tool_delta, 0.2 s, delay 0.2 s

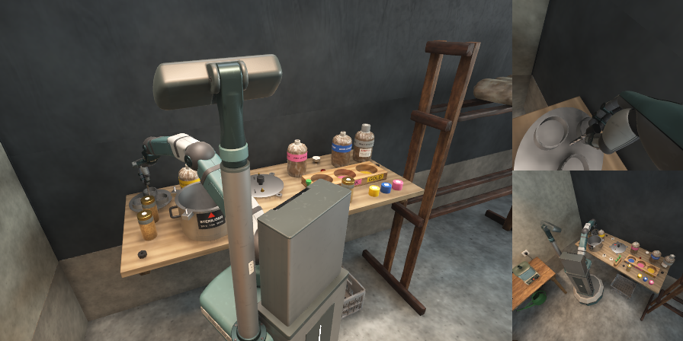R -539 647 1169, -3 100 -3, -66 0 75, 11, tips 15 34 124, 24 60 125, 7 60 125. Base. Camera 762, -2 46 89, 100 4 0

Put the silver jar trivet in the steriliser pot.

R503501466500500500489t503525490i497487495m499488494 B500500500
